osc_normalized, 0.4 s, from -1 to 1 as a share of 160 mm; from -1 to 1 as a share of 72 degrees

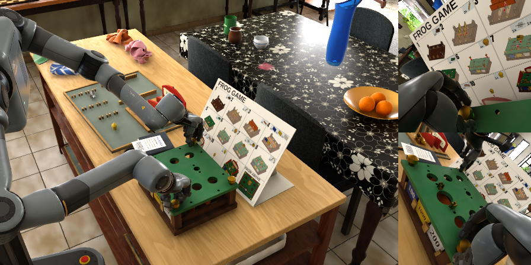R 494 -295 130, 0 0 -100, 75 67 0, 24, tips 17 26 124, 25 67 125, 6 66 125, -13 40 66. L 635 -11 128, 0 0 -100, -75 -66 0, 24, tips 17 -26 123, 25 -67 124, 6 -66 125, -13 -40 67. Base. Camera 326 -1125 983, 23 78 -58, 96 -29 -1

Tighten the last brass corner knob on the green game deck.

[-0.002, 0.009, -0.003, -0.001, 0.007, -0.215, 0.66, 0.002, 0.016, -0.003, -0.009, -0.032, 0.000, 0.000, -0.012, -0.004, 0.000, 0.000, 0.000, -0.004, 0.004, 0.001, 0.001, 0.000, -0.133, 0.64, 0.001, -0.013, -0.002, -0.002, 0.023, 0.000, 0.000, 0.029, 0.000, 0.000, 0.000, 0.000, 0.000, 0.000, 0.000]
